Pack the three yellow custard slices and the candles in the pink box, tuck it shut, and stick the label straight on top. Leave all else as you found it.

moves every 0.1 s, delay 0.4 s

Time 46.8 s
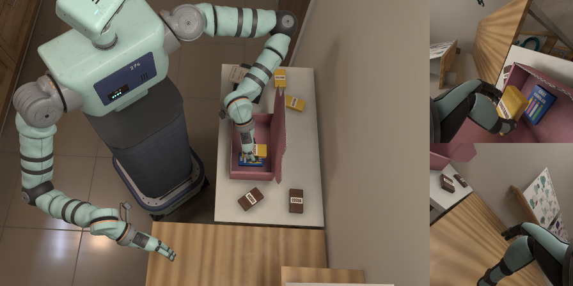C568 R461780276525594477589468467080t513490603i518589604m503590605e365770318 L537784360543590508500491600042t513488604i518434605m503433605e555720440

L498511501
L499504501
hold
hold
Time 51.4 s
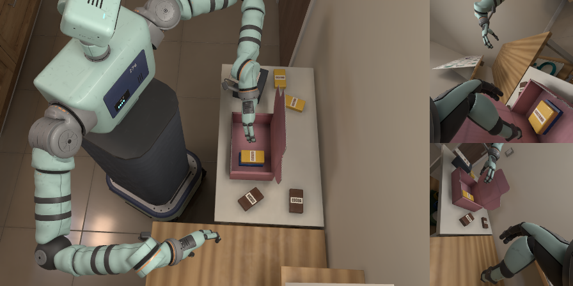C568 R499754278533594490580478556066t513500605i518579605m504578605e397744271 L533766373527594479503521598066t513500605i518421605m503422605e529715474

B505487565
B505489559
B504490553
B503491544
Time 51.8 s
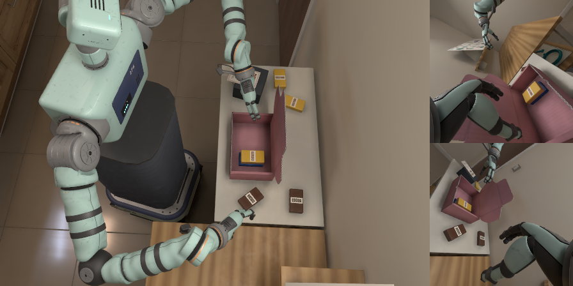C568 R524754292534594498564478574066t513500605i518579605m504578605e426744261 L535766393531594486480521596066t513500605i518421605m503422605e506715491

B503493534
B502495525
B501497515
hold
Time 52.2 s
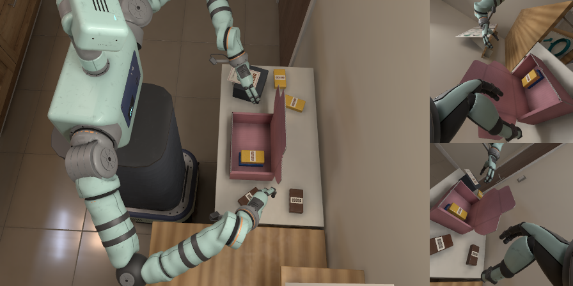C568 R540754306534594504550478584066t513500605i518579605m504578605e450744259 L533766407533594491463521591066t513500605i518421605m503422605e486715499

hold
L508501515503503502500 B500500500
L517503528505505504500
L521503530505505504500
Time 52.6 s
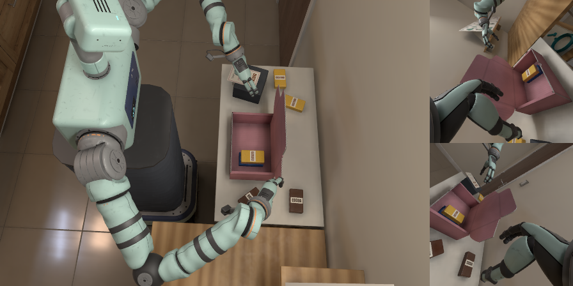C568 R545754312534594506545478587066t513500605i518579605m504578605e461744259 L532766413533594494457521588066t513500605i518421605m503422605e477715502

L522504528505506503500
L523506526505507502500
L525507524504508502500
L530509520503510500500
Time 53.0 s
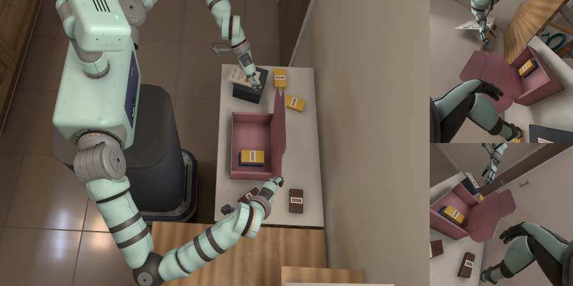C568 R545754313534594506545478587066t513500605i518579605m504578605e461744259 L536768421529596497461515591066t513500605i518421605m503422605e477710502

L536512515502512498500
L539515506502515496500
L540516497502517493500
L538517488504520489500
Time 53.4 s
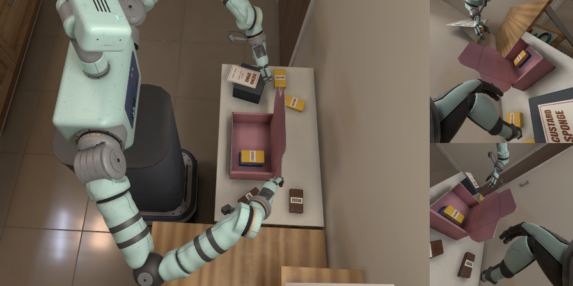C568 R545754313534594506545478587066t513500605i518579605m504578605e461744259 L548771432526597500471508595066t513500605i518421605m503422605e479708501

L535520480506522486500
L529525473507522484500
L523530472507521484500
L514532479506515488500
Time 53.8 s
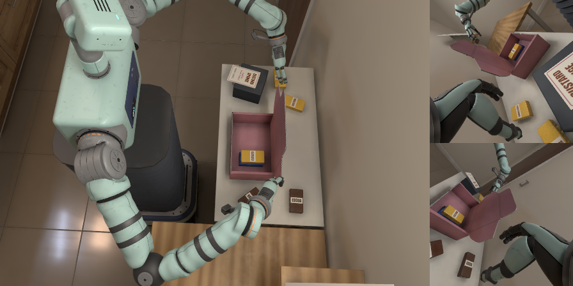C568 R545754313534594506545478587066t513500605i518579605m504578605e461744259 L566778433532595495496507600066t513500605i518421605m503422605e488720492

L506530487504508493500
L501518494502503496500
L499505499501501498500
hold
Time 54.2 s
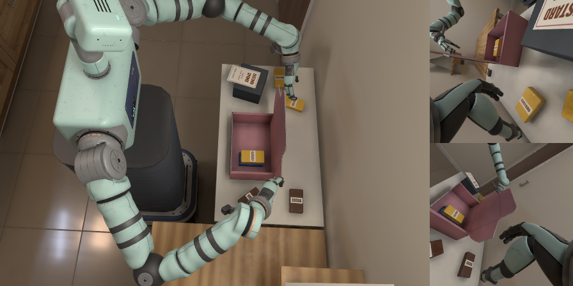C568 R545754312534594506545478587066t513500605i518579605m504578605e461744259 L580793422550586490530494595066t513500605i518421605m503422605e499735469

hold
hold
hold
hold
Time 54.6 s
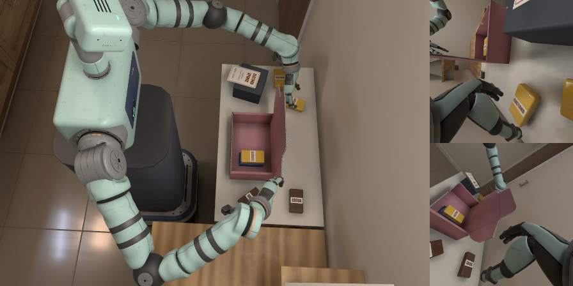C568 R545754312534594506545478587066t513500605i518579605m504578605e461744259 L580798420553584490532491594066t513500605i518421605m503422605e500737466

L498497500
hold
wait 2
L499510500500499500500t500495500i500505500m500505500
L499521500
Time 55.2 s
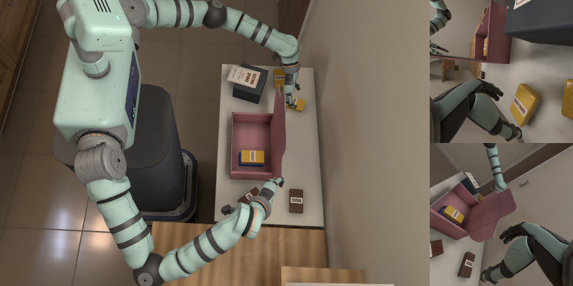C568 R545754312534594506545478587066t513500605i518579605m504578605e461744259 L580797420553584490532491594066t513500605i518421605m503422605e500737466

L499521500i500505500m500505500
L499517500t500496500i500505500m500505500
L498509500500499500500t500496500i500505500m500505500
L498502500t500496500i500505500m500505500
Lt499496500i500505500m500505500
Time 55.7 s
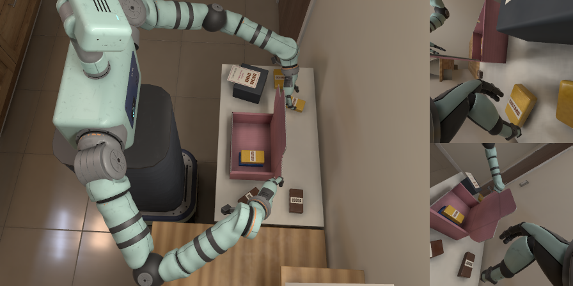C568 R545754312534594506545478587066t513500605i518579605m504578605e461744259 L580802420553584490532491594059t513497605i518425605m503425605e500740463

Lt499496500i500505500m500505500
Lt500496500i500505500m500505500
Lt500499500i500501500m500501500
L498496501t500495500i500502500
